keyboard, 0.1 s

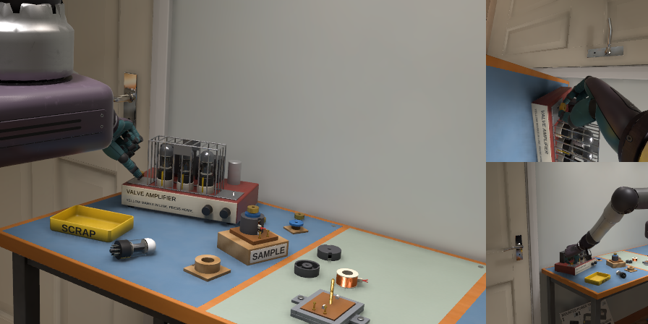R -196 400 1382, 61 77 19, -30 0 95, 8, tips 16 30 124, 15 60 125, 6 45 63, -11 43 56, -22 42 51. Camera 473, 2 26 97, 100 -7 0

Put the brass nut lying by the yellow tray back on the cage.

> f1 x8
